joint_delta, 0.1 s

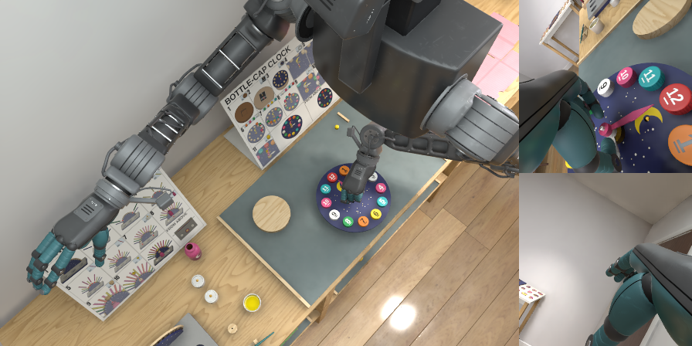R joints 57 12 -30 92 5 -57 32, 747 -83 649, 72 16 -67, 67 6 74, 96, tips 15 -12 123, 21 106 124, 4 106 125, -13 107 122. L joints -37 19 -61 107 -67 -78 82, 91 62 62, 2 22 -98, -99 -15 -5, 17, tips 17 -24 107, 17 -70 108, 7 -43 73, -10 -41 64. Torso joints 561. Base. Camera 602 313 1439, -24 -34 -91, -71 70 -8

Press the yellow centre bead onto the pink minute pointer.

Rt500500500i500500500r500500500 L495510482520494506476499t500500500i500500500m500500500r500500501
